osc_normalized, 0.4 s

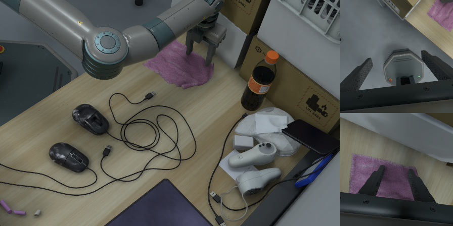R 708 -230 24, 9 12 -99, 81 -58 0, 61. L 522 28 267, 0 0 -100, 0 -100 0, 128. Camera 459 -1186 1055, 12 57 -81, 99 -3 13

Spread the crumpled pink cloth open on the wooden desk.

[0.047, -0.036, -0.006, 0.005, 0.001, 0.010, -0.54, 0.000, -0.001, 0.000, 0.000, 0.000, 0.000, -1.00]
